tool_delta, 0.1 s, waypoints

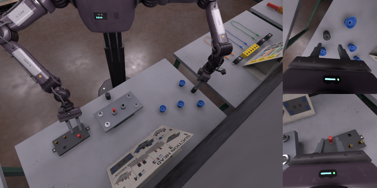R -317 830 210, 29 64 -71, -93 0 -37, 35. L 441 799 536, -9 99 -10, -35 -12 -93, 56. Base. Camera 923, 6 88 48, 100 -6 0

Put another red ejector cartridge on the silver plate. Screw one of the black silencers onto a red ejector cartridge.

R500499500501500499500 L511492535512506477500 B500500500
